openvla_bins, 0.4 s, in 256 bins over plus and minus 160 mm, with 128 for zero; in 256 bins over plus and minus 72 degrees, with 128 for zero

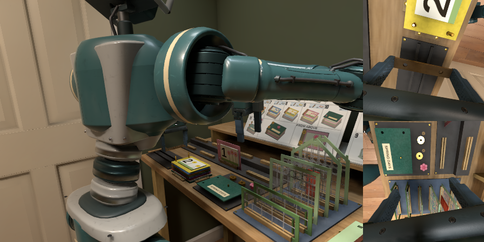R 221 39 759, 12 96 26, 72 -27 64, 94. L -31 116 1073, 7 98 21, -86 17 -49, 104. Base. Camera 409, -7 -98 -20

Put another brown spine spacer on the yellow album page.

149 119 104 128 125 127 217 142 129 102 128 128 128 208 128 128 128
